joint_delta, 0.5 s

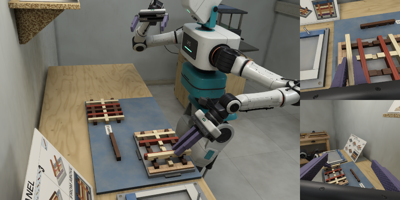R joints 73 16 -31 126 -113 77 33, 395 86 435, 38 89 -23, 90 -42 -13, 128. L joints 102 127 -108 125 -102 43 2, 364 532 86, 71 3 -71, 5 -100 1, 15. Torso joints 361. Base. Camera 686 1284 706, -23 -86 -46, -97 23 6

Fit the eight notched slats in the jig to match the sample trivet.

L498500487497493489497485 B500500500
